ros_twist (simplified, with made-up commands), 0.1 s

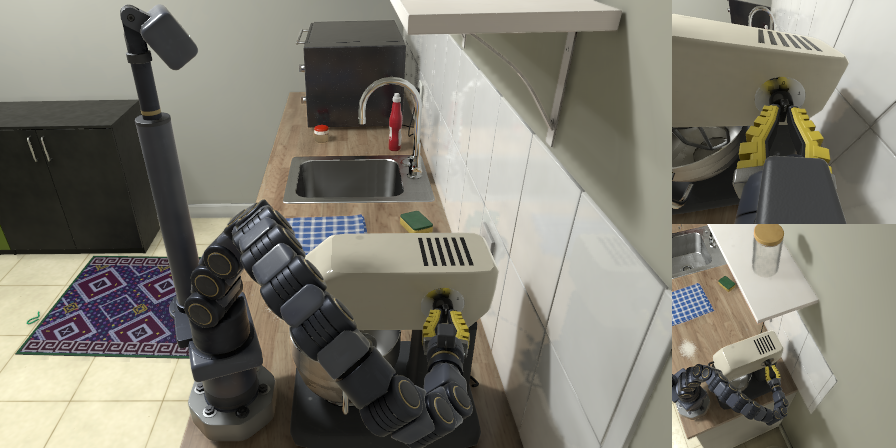R 322 -200 290, 49 86 -9, 87 -49 6, 4. Camera -9 -699 819, 26 81 -52, 95 -32 -2

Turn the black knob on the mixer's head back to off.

twist: {linear: {x: 0.000, y: 0.000, z: 0.000}, angular: {x: 0.00, y: 0.00, z: 0.00}}
gripper: {position: 0.001}
